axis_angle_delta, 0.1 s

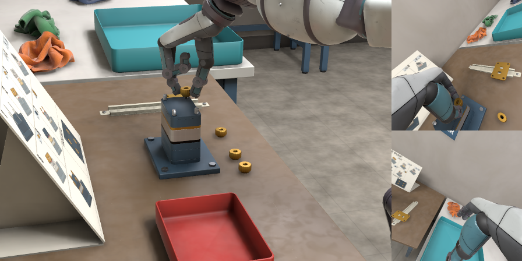R 545 -429 445, 0 0 -100, 100 0 0, 119, tips 21 -14 152, 30 130 154, 6 130 155. L 691 119 136, -1 0 -100, -90 44 1, 8, tips 21 -39 153, 23 -77 154, 9 -56 78. Camera 837 1342 585, -12 -91 -40, -99 13 1

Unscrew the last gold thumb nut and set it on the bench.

right position: 0.0 0.0 0.0
left position: 0.0 0.0 0.0; rotation: 0.00 -0.03 1.00 22.5; gripper: 0.0; thumb: 0.2 -1.7 -0.5; index: 0.2 1.4 -0.4; middle: 0.0 0.0 0.0
